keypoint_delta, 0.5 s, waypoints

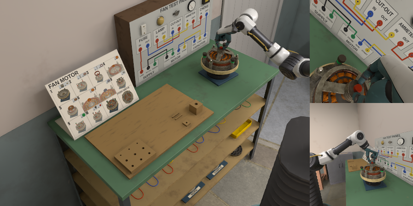R 321 909 1445, -4 100 2, -80 -4 60, 9, tips 15 31 124, 15 66 126, 7 45 63, -10 43 56, -22 42 51. Base. Camera 1098, -3 67 74, 100 4 0

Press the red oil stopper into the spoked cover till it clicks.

R495491503511499493504501498t500499501i500498500m499498509r500498508l501498507 B500500500
